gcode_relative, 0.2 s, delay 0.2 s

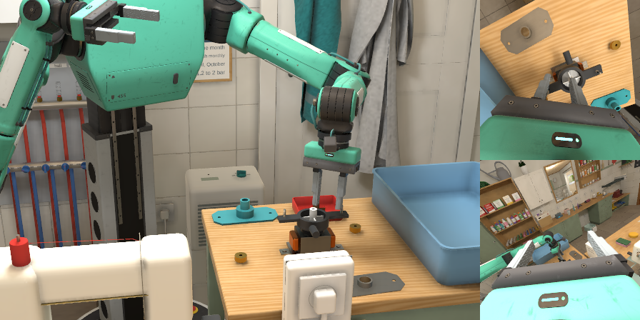R 500 -168 504, 73 68 -7, 67 -72 -17, 110. L 683 158 130, 8 -12 -99, -82 -57 1, 39. Base. Camera 1683 -672 733, -79 48 -37, 52 85 0

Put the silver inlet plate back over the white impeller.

T1 G91 G1 X0.0 Y0.3 Z0.1
T2 G91 G1 X41.6 Y5.4 Z-18.6 A-11.5 B-7.8 C0.7 S48.4
